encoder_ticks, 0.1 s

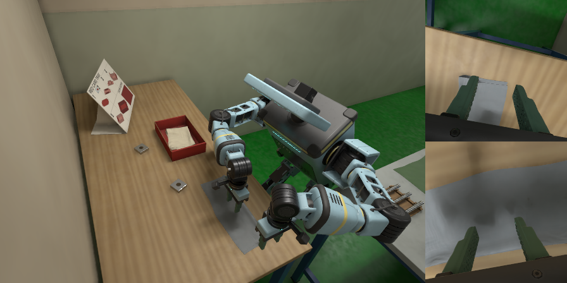R joints 131 -2 -89 72 95 -93 80, 529 79 847, 0 1 -100, -11 -99 -1, 51. L joints 146 47 -95 87 -77 101 -56, 568 304 941, 0 0 -100, 99 -11 -1, 49. Torso joints 269. Base. Camera 993 531 1688, -46 -62 -63, -83 55 6
3537,2024,1041,2867,3127,995,2962,51,3707,2584,962,3037,1176,3192,1412,49,269,0,0,2048

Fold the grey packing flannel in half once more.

3534,2026,1039,2868,3124,998,2961,51,3706,2584,962,3036,1176,3191,1412,49,269,0,0,2048
